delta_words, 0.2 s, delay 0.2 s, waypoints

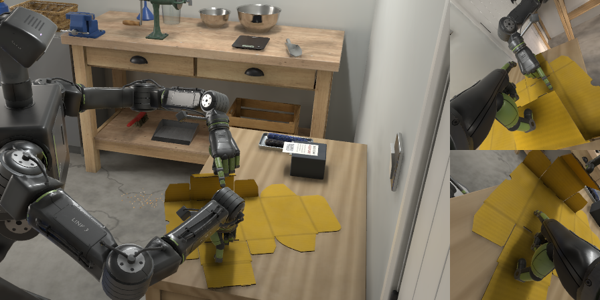R 0 875 1074, 2 99 -13, -11 13 98, 62, tips 16 18 106, 28 146 94, 6 44 74, -10 40 66, -21 39 60. L 3 753 1250, 4 99 -17, -23 17 96, 62, tips 16 -17 107, 26 -143 97, 6 -43 74, -10 -40 66, -21 -39 60. Base. Camera 871, 1 47 88, 100 -3 0

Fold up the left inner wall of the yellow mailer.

R left 2 down 12 near 4 tipnear 2 cw 1 close 3t500500500i498493508m500500500r500500499l501500500 L left 20 up 50 away 60 tipaway 0 close 1t500500500m500500500l501500499 B500500499
